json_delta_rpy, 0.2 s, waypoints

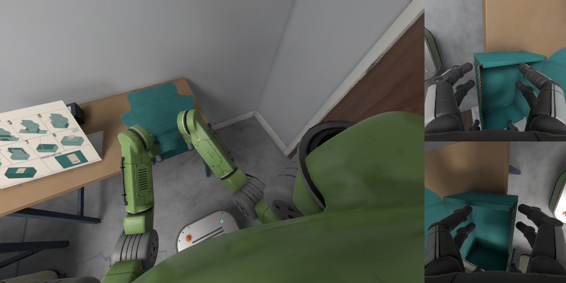R 510 -93 72, 40 0 -92, -92 0 -40, 80, tips 19 -48 147, 18 48 146, -18 48 146, -18 -48 146. L 509 84 74, 40 0 -92, 92 0 40, 80, tips 19 48 147, 18 -48 147, -18 -48 147, -18 48 147. Base. Camera 93 -28 688, 48 -21 -85, -41 -91 0

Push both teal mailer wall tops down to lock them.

{"right": {"position": {"x": 3.9, "y": -4.8, "z": -10.3}, "rotation": {"roll": -0.3, "pitch": 4.0, "yaw": 0.0}, "thumb": {"thumb_x": 0.6, "thumb_y": 0.0, "thumb_z": -0.2}, "index": {"index_x": 0.0, "index_y": -0.8, "index_z": 0.0}, "middle": {"middle_x": 0.0, "middle_y": 0.0, "middle_z": -0.1}, "ring": {"ring_x": 0.0, "ring_y": -0.1, "ring_z": 0.0}}, "left": {"position": {"x": 3.8, "y": 4.6, "z": -10.0}, "rotation": {"roll": -0.2, "pitch": 3.6, "yaw": 0.0}, "thumb": {"thumb_x": 0.4, "thumb_y": 0.0, "thumb_z": 0.0}, "index": {"index_x": 0.0, "index_y": -0.3, "index_z": 0.0}, "middle": {"middle_x": 0.0, "middle_y": -0.2, "middle_z": -0.3}, "ring": {"ring_x": 0.0, "ring_y": -0.1, "ring_z": 0.1}}, "base": {"forward": -0.1, "left": 0.1, "turn_left": 0.0}}
